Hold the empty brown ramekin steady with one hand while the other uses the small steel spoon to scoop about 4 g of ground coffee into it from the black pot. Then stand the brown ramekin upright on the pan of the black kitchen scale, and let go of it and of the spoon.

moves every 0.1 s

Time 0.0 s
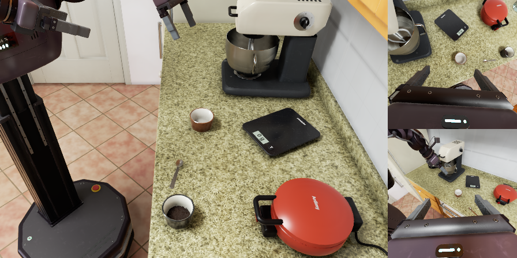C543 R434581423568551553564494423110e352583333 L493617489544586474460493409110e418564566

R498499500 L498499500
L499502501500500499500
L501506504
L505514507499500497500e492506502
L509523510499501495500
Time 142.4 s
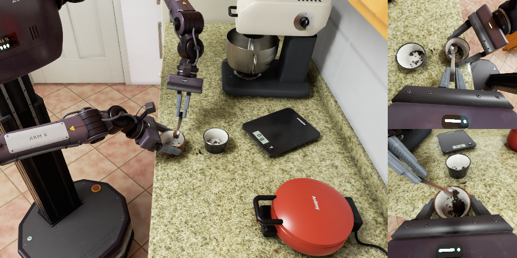C543 R487683433575562523530500405083e378627363 L490671450486584447401493515011e464582546

L495494497516495508500
L495494496516495508500
L494493496515496508500
L495494496515496508500
L496495495516496507500e522490462
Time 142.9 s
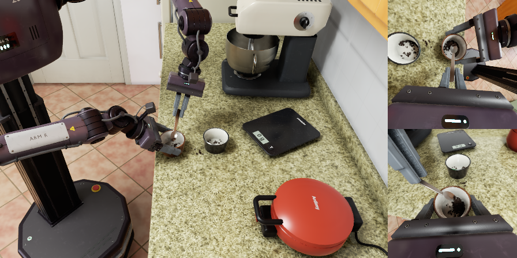C543 R487683433575562523530500405083e378627363 L488668448476593472403475502011e475580532

L495495494515496507500e520487462
L496495495511496505500
L497497497508497503500
L498498499504499502500
hold
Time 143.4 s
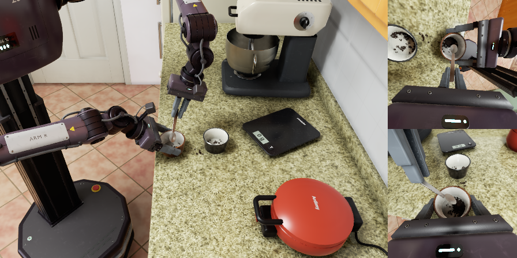C543 R487683433575562523530500405083e378627363 L487667446469594489406468490011e482576519

hold
hold
hold
hold
L503495500500503498500
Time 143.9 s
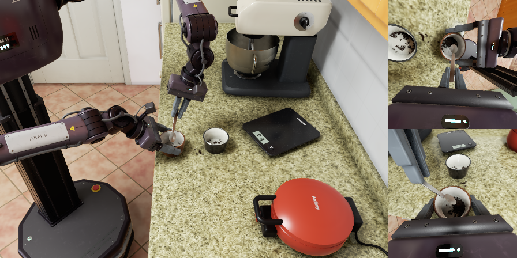C543 R487683433575562523530500405083e378627363 L487667446468594489406467491011e482576519

L508490501500506496500
L519488502500509495500
L529489503500512493500e504489486
L538492503501514492500e505485480
L543496503501514491500e505488476
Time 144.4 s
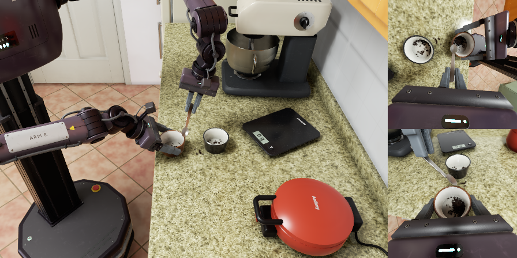C543 R487683433575562523530500405083e378627364 L500662447477597494403477509011e483571513

L543499503500514491500e504492478
L539501503501513492500
L527506502503508495500
L514513499504503497500
L504518497505500498500
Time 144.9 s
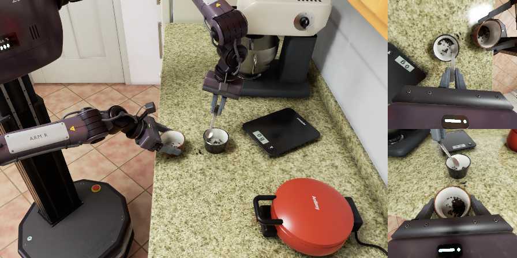C543 R487683433575562523530500405083e378627363 L519665448487599501404487526011e485570502

L498519497506498499500
L495515497506497499500
L495510497505495499500
L495505498503491500500
L494502499501487501500
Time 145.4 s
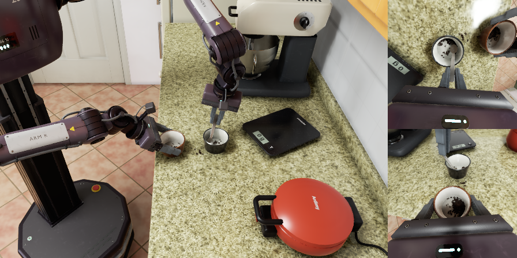C543 R487683433575562523530500405083e378627363 L518673446487599510402486516011e486573494

L493500499500484501500
L493499499499483501500
L493499499499482501500
L493499498498482502500
L493499498498483502500
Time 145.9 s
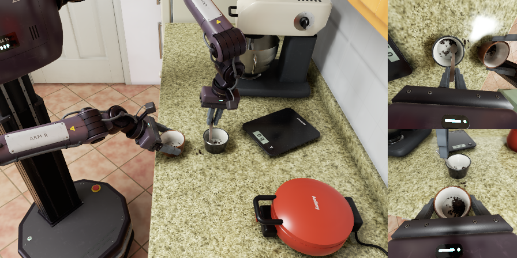C543 R487683433575562523530500405083e378627363 L516673445483598504402484488011e486576498

L494499498499483501500
L494500497499482501500
L494500497499482501500
L494499497498483501500
L495499497498483501500
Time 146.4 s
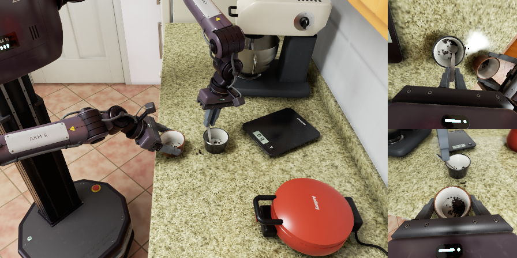C543 R487683433575562523530500405083e378627363 L513674444481598494414480453011e485578504

L495499497498483501500
L494500496498483501500
L495500496499482500500
L495499496499482500500
L495499496498483500500
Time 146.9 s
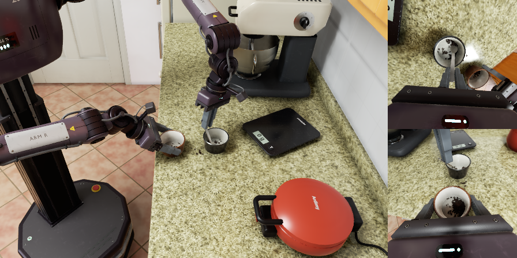C543 R487683433575562523530500405083e378627363 L511674442483597485435477428011e484581511

L496499496499483500500
L497499496500487500500
L498499498502493499500
L498497500504502498500
Re501500501 L499496503506509498500e504492483
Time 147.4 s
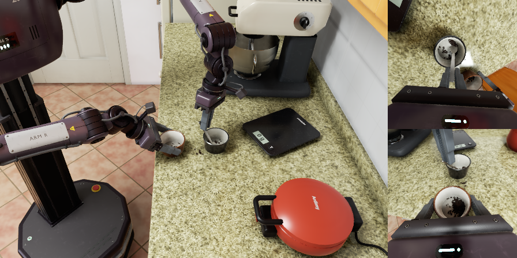C543 R487683433575562523530500405083e378627363 L510674440487598484448480417011e484581512

L499496504507509499500
L499497503505507499500
L499498502
L499498501501501500500
hold
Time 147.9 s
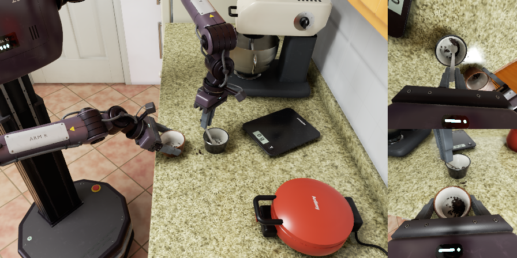C543 R487683433575562523530500405083e378627363 L511673442487599493439486422011e485579507

L498499500
hold
hold
hold
L498499500
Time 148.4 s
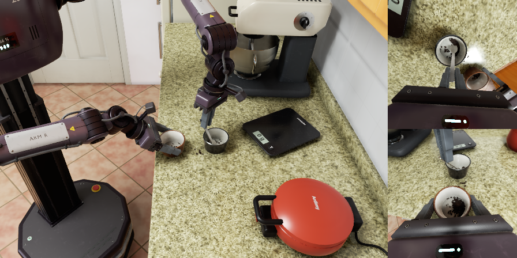C543 R487683433575562523530500405083e378627363 L511673442487599493439487422011e485579507

hold
hold
hold
hold
L498498501502503500500
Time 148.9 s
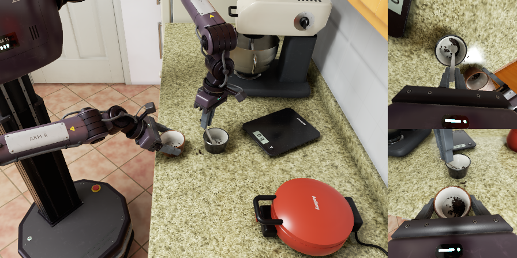C543 R487683433575562523530500405083e378627363 L510673442487599493439486422011e485579507

L499497502504506500500
L500497503505510500500e503492482
L501497504506514500500
L503497505506517499500
L503498506505518498500e501493484
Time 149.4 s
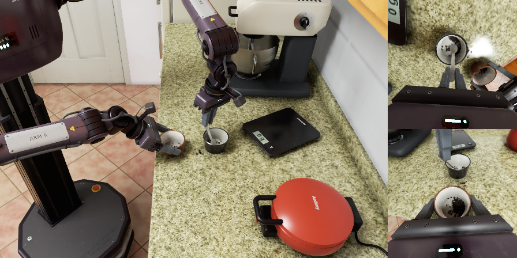C543 R487683433575562523530500405083e378627363 L512672444487599506423493436011e486576499

L504498506504518498500e500492486
L504498505504518498500
L504498504503516498500
L503499502501515498500
L502503502496510497500
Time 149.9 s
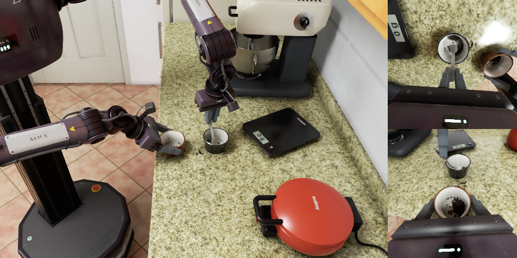C543 R487683433575562523530500405083e378628363 L515672446494599514407499464011e486572495

L501505500490505495500
L501506498487502495500
L501505496488500496500
L500503495492500497500
L500501495494500498500
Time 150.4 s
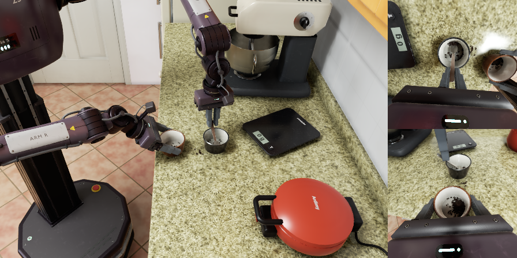C543 R487683433575562523530500405083e378628363 L516675445502600496405500469011e484575508

L499501498492500498500
L498501502489500496500
L497499505485500495500
L497498506483500494500
L497498505482500494500
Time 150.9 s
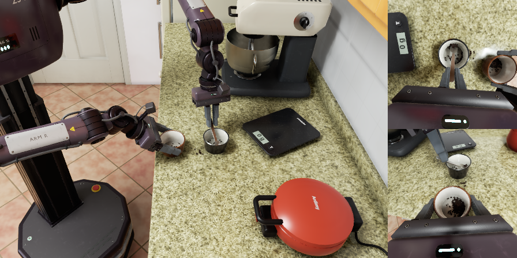C543 R487683433575562523530500405083e378628363 L516676446509596473405500469011e479578526

L497499503482500494500
L497499502482500494500
L497498503483500494500
L495495505485501495500
L491493506489504496500
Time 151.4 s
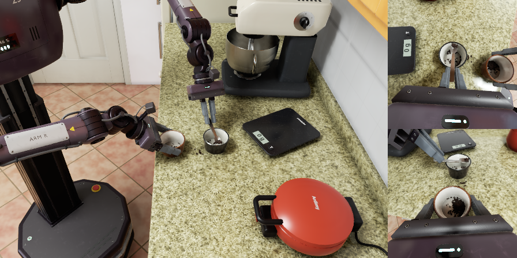C543 R487683433575562523530500405083e378628363 L515675448518581444405500469011e466583544

L483494505494509498500
L476495504498514500500
L472496503501517500500
L472498502502517500500
L471498501501517500500
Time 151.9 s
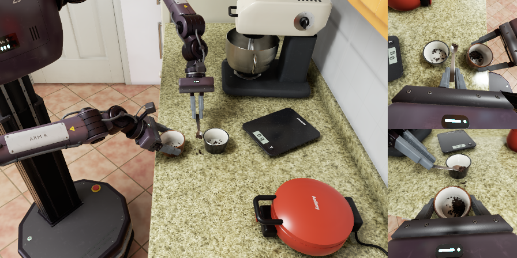C543 R487683433575562523530500405083e378628363 L503673450504578438400501494011e461583549

L471498501502517501500
L474497500504515502500
L478496498506511503500
L485495498510504505500
L491494498514498507500
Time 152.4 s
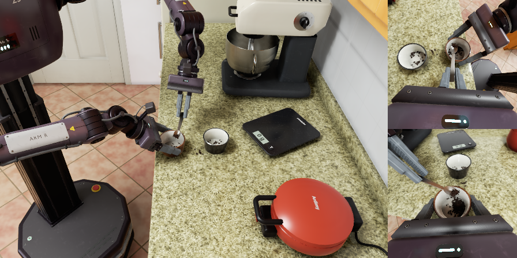C543 R487683433575562523530500405083e378628363 L491671450487583447402495517011e464583547

L493494497517495508500
L494494496517495508500e525489470
L494494496517495508500
L495494496516495508500
L495495495516495508500
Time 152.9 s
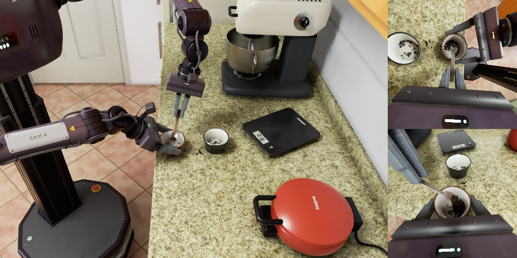C543 R487683433575562523530500405083e378627363 L488669448476593473403476503011e476578531

L496494494515496508500
L496495495512497506500e514490465
L497497497508498504500e509492476
L498498499504499502500
hold
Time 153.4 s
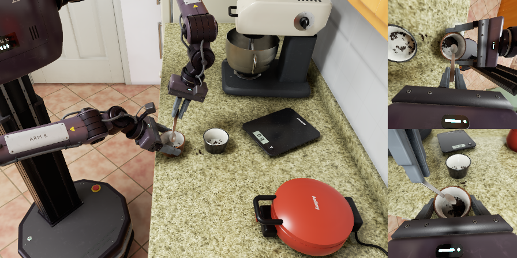C543 R487683433575562523530500405083e378627363 L487667446468594490406467492011e482575517

hold
hold
hold
hold
L498499500
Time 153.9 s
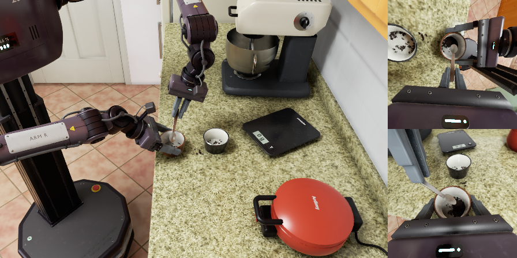C543 R487683433575562523530500405083e378627363 L487667446468594490406467492011e482575517

L498497500501500499500
L500493501501499496500
L504488501501497493500
L512486501502496491500
L521488500502495489500
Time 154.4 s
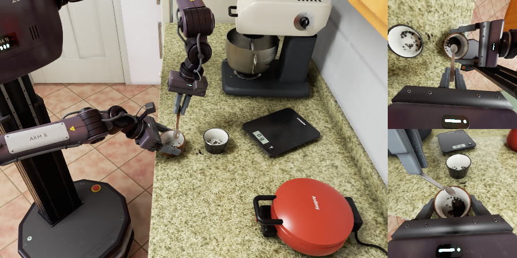C543 R487683433575562523530500405083e378627363 L490663447477597491404476488011e481573519

L529494499502495488500
L533498499503495488500
L534500499503496488500
L533500499502496489500
L528500499501494490500
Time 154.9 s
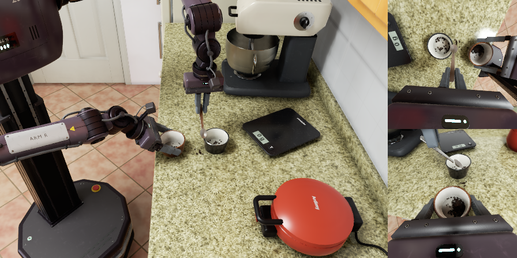C543 R487683433575562523530500405083e378627363 L509662446499600494402498478011e482571515

L520500500501491492500
L507500501501487496500
L497500502500485500500
L493500502499484502500
L492500502499483502500
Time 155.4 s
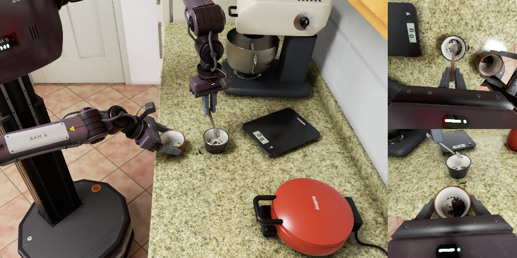C543 R487683433575562523530500405083e378627363 L513663446506600496411503455011e482572515

L492501500500484502500
L493504499501486503500
L496510497504491505500e506500479
L499515496506496506500
L501517496507498505500
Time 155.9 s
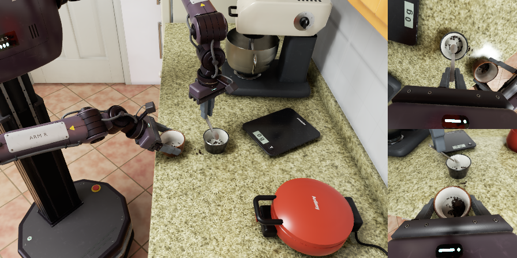C543 R487683433575562523530500405083e378627364 L511667445498600502422500437011e484573508

L502515497505500504500
L501511497501500501500
L501508498497500497500
L501507498494500494500
L502505496493500494500
